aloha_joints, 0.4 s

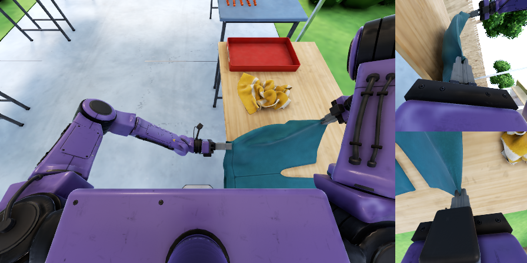R joints 121 6 -50 95 -137 57 -4, 431 -555 178, 8 -1 -100, 100 0 8, 3. L joints 74 15 47 95 -120 49 -139, 340 -140 109, -1 -100 -3, -50 -3 87, 3. Torso joints 839. Base. Head 0 64. Camera 112 0 733, 44 0 -90, 0 -100 0
[1.297, 0.270, 0.812, 1.652, -2.103, 0.855, -2.420, 0.04, 2.116, 0.107, -0.865, 1.657, -2.385, 0.999, -0.077, 0.03, 0.839, 0.000, 0.000, 0.000, -0.001, 1.120]

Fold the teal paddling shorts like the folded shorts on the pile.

[1.281, 0.362, 0.881, 1.835, -2.003, 0.724, -2.714, 0.00, 2.303, 0.087, -0.947, 1.867, -2.399, 0.988, -0.222, 0.02, 0.839, 0.000, 0.000, 0.000, 0.000, 1.118]
